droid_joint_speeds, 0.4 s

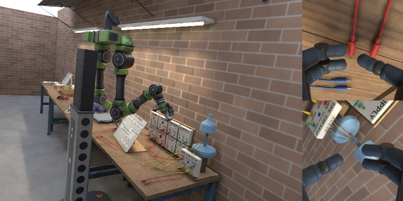R joints 59 -4 140 0 -105 -91, 361 -506 419, 75 1 -66, 48 69 55, 25, tips 0 -21 130, 12 20 131, -12 20 131. L joints 21 -4 76 -44 -67 -75, 404 422 30, 16 6 -98, -30 96 1, 14, tips 0 15 127, 12 -16 129, -12 -15 129. Torso joints 822. Base. Camera -603 -1693 808, 54 82 -19, 84 -52 13

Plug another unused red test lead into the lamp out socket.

[0.00, 0.00, 0.00, 0.00, 0.00, 0.00, 0.81, 0.000, 0.000, 0.000, 0.000, 0.000, 0.000, 0.000, 0.000, 0.000, 0.01, 0.06, -0.22, -0.05, 0.12, 0.10, 0.86, 0.000, 0.007, 0.006, 0.000, -0.005, 0.004, 0.000, -0.003, 0.002, 0.000, 0.000, 0.000, 0.000]
